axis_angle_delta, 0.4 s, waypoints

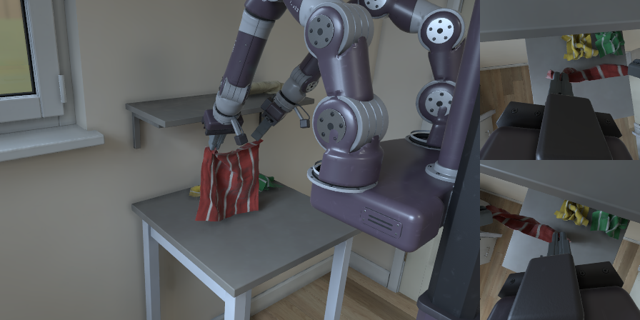R 511 -23 1050, 50 27 -82, 47 -88 0, 2. L 509 144 1053, 56 -18 -81, -31 -95 0, 4. Base. Camera -332 803 1407, 70 -63 -35, -66 -75 5

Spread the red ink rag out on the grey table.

right position: 0.0 0.0 0.0; gripper: 0.5
left position: 0.0 0.0 0.0; gripper: 0.6
base: 0.0 0.0 0.0
